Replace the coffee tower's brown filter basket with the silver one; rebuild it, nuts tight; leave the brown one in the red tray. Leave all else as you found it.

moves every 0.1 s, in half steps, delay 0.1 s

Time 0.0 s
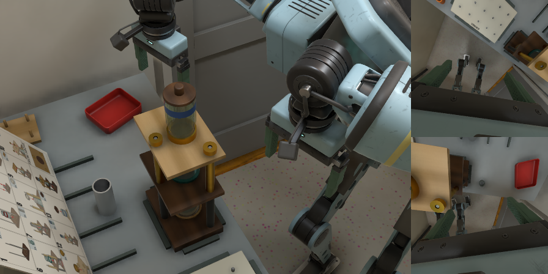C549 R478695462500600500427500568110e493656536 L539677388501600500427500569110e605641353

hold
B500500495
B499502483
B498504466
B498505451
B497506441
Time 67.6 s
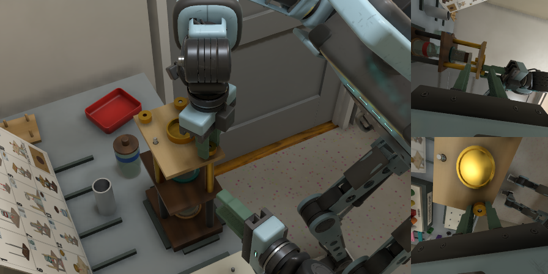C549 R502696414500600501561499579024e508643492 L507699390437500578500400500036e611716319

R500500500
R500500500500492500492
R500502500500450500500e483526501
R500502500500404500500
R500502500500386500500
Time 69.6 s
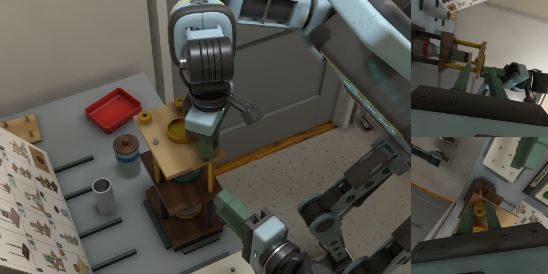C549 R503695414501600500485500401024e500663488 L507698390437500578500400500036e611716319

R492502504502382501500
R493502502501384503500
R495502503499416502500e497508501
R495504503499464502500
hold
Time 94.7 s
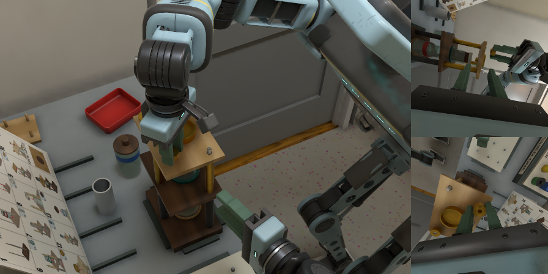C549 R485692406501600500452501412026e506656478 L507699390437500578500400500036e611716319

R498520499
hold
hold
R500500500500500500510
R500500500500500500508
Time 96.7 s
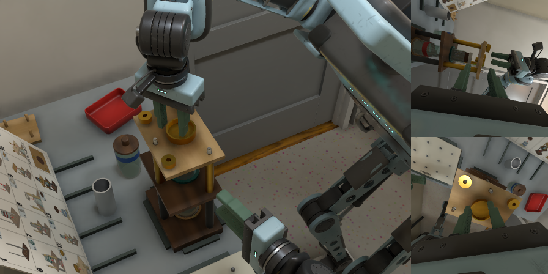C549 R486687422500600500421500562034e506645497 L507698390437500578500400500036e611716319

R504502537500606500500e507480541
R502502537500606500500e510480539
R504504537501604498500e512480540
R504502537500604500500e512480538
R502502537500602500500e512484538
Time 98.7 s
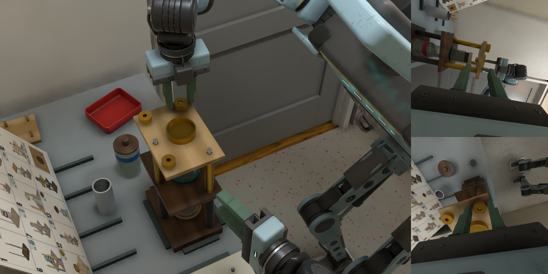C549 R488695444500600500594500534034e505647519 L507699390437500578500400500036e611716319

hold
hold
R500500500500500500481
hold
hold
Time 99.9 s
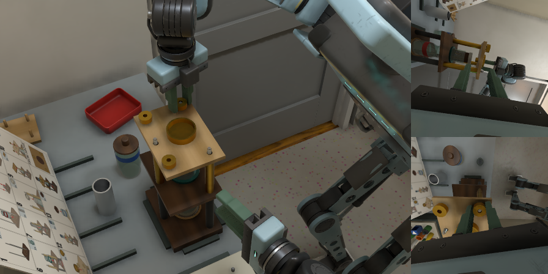C549 R488696444500600500568500574025e502650519 L507699390437500578500400500036e611716319

R500500500500384500500
R500500500500384500500e492516497
R501500503500390500500e498504499
R501500503500396500500
R501500503500394500500e494512498
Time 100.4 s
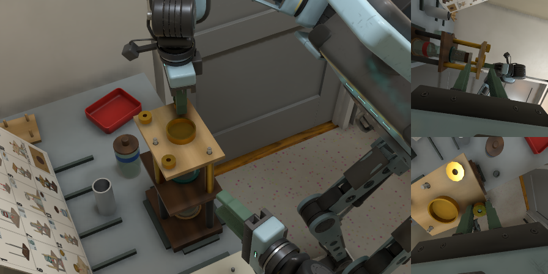C549 R488696443500600500467500595025e500656519 L507699390437500578500400500036e611716319

R499500502500388500500
R501500504500384500500e494514498
R501500504500384500500
R499500504500384500500
R499500504500384500500e495512496
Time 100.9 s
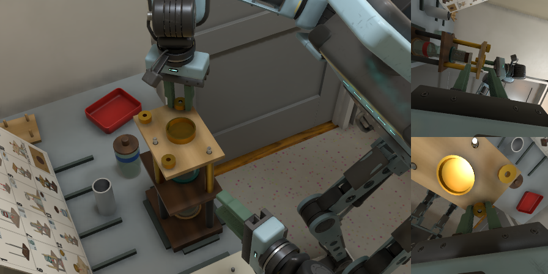C549 R488696443500600500400500505026e498661517 L507699390437500578500400500036e611716319

R499500504500384500500
R499500502500384500500
R499500502500384500500e495514496
R497500501500382500500
R497500501500382500500
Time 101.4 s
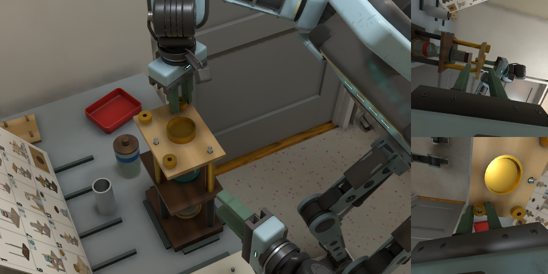C549 R488696443500600500442501419025e497664517 L507698390437500578500400500036e611716319

R497500501500384500500e497512497
R497500501500384500500
R498500499500386500500e497512497
R498500499500420500500
R498500499500466500500
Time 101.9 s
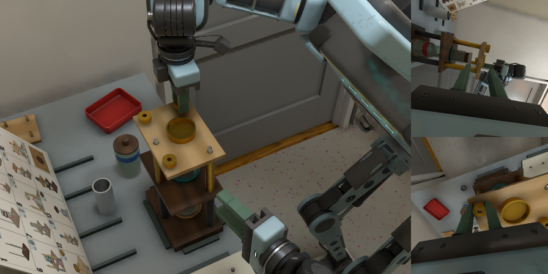C549 R488696444500600500547500412025e495669515 L507698390437500578500400501036e611716319

hold
hold
R498500499500550500510e506478506
R498500499500600500506
R499500497499618502500
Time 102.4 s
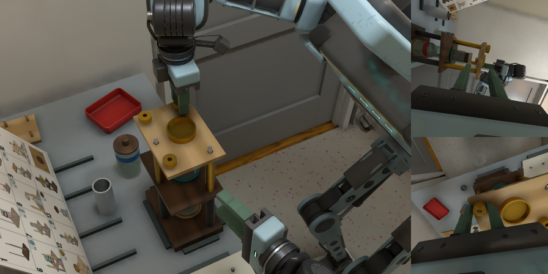C549 R488696444500600500527500404035e496667516 L507699390437500578500400500036e611716319

R501500498500618500500e505484504
R500500500500618500500
R500500500500618500500
R500500500500618500500e507482504
R500500500500618500500
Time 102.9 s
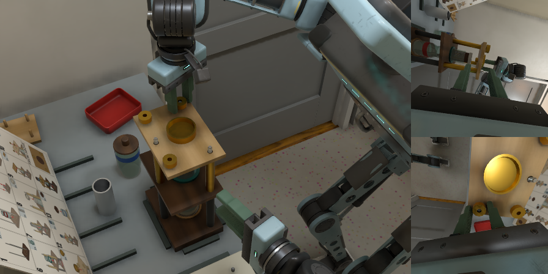C549 R488696443500600500418500443031e497662517 L507699390437500578500400500036e611716319

R500500500500618500500
R500500500500616500500e507482504
R500500500500616500500
R500498500500618500500e509478505
R500500500500618500500
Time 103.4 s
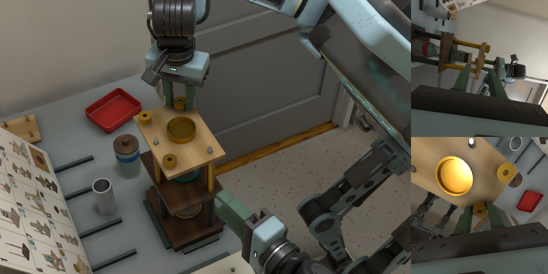C549 R488696444500600501413500550031e499657518 L507699390437500578500400500036e611716319

R500500500500618500500
R500502500500618500500e509480503
R500498500500616500500
R502498501500616500500
R500500500500618500500e512478502
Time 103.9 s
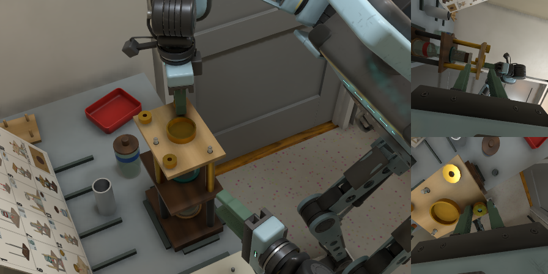C549 R488696444500600501507499600031e502652519 L507699390437500578500400500036e611716319

R501500498500618500500
R501500498500610500487
R500500500500568500500e508486501
hold
hold
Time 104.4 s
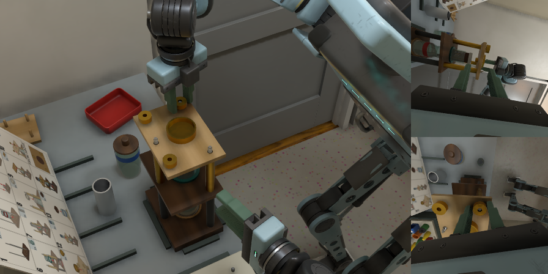C549 R488696444501600501573499568031e504648519 L507699390437500578500400500036e611716319

R500500500500500500500
hold
R498500499499492502500
R498500499500450500500e485528501
R498500499500406500490
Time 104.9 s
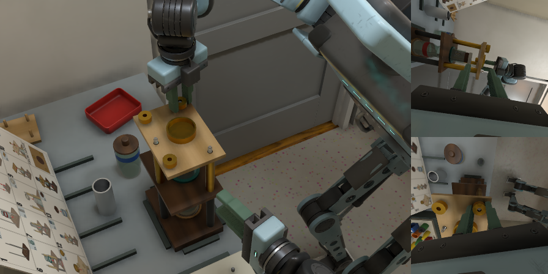C549 R488696444500600501561499579025e503650519 L507698390437500578500400500036e611716319

R498500499500386500500
R498500499500382500500e491520501
R498502499500388500500
R498500499500394500500e496508499
R498500499500392500500
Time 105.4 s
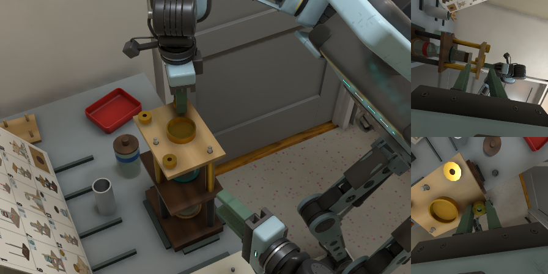C549 R488696444500600501462499592025e500655519 L507698390437500578500400500036e611716319

R499500497500386500500e494514498
R499500497500382500500
R499500497500380500500e493516496
R499500497500380500500
R501502498500382500500e494514494
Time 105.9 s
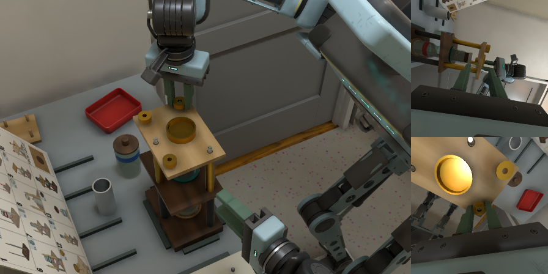C549 R488695444500600501400500507025e498660518 L507698390437500578500400501036e611716319

R501502496500382500500
R501502496500382500500
R501502496500380500500e494514492
R501502496501380498500
R503502499501380498500e495516496
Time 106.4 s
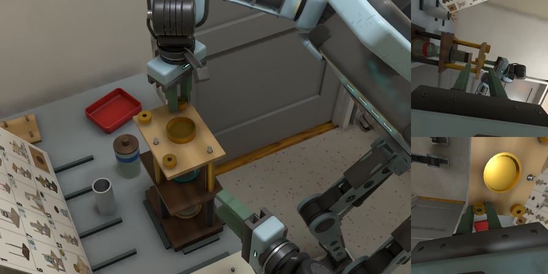C549 R488695444500600500440500420025e497663517 L507699390437500578500400500036e611716319

R503502499500380500500
R503502499501382498500e497510497
R503502499501382498500
R503502499500416500500
R503502499500466500500
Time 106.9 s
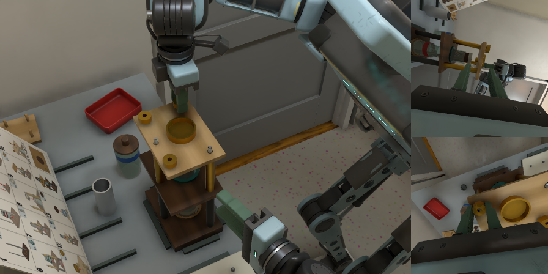C549 R488695444500600500547500412025e496668516 L507699390437500578500400500036e611716319

hold
hold
R502502501501548498510e505482504
R502502501501598498507
R502500501500618500500e506480506
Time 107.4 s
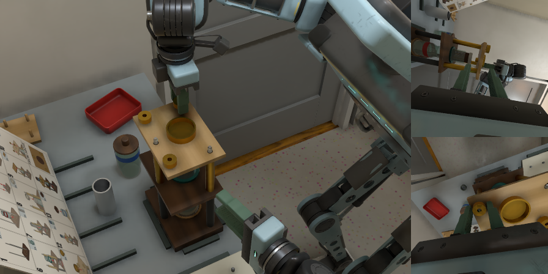C549 R488696444500600501516501401032e496665516 L507699390437500578500400500036e611716319

R500500500500618500500
R500498500500618500500
R500500500500618500500e507480504
R500500500500618500500
R500498500500618500500
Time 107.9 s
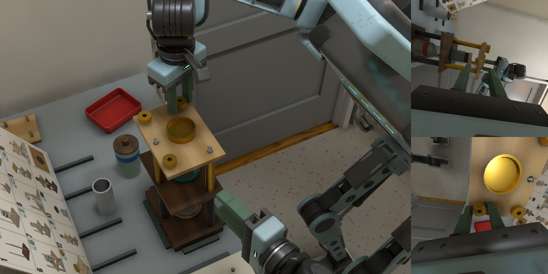C549 R488695444500600500418501443032e498661518 L507698390437500578500400500036e611716319

R500500500500618500500e507484504
R500500500500618500500
R500500500500616500500e508480503
R500500500500616500500
R500500500500618500500
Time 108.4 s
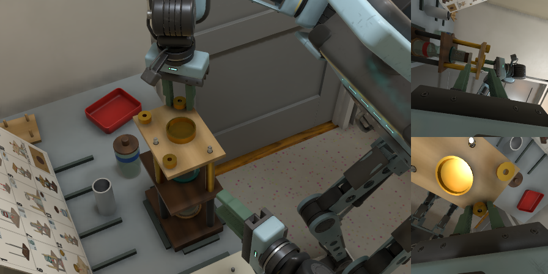C549 R488695444500600500408500540032e499657519 L507698390437500578500400500036e611716319

R500500500500618500500e510478501
R500498500500618500500
R500498500500618500500
R500502500500616500500e510480501
R501500498500616500500
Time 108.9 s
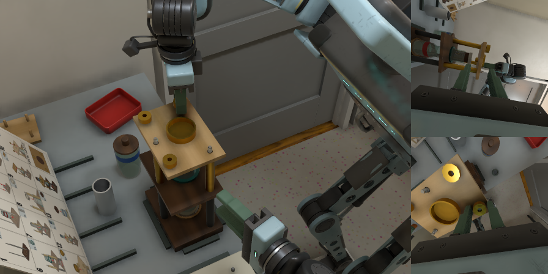C549 R488696444500600501507499600032e502651519 L507699390437500578500400500036e611716319

R501500498500618500500e513476500
R500500500500610500487
R500498500500568500500
hold
hold
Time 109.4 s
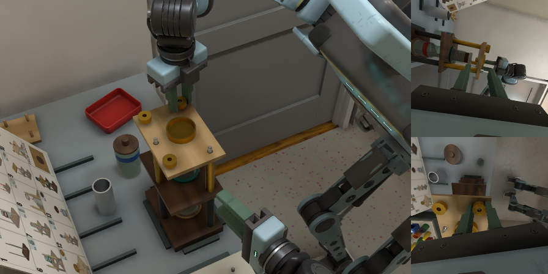C549 R488696444500600501573499568026e504647519 L507699390437500578500400500036e611716319

R500500500500492500500
R500500500500450500490e487526502
R500500500500406500500
R500500500500386500500
R500500500500382500500e490520499
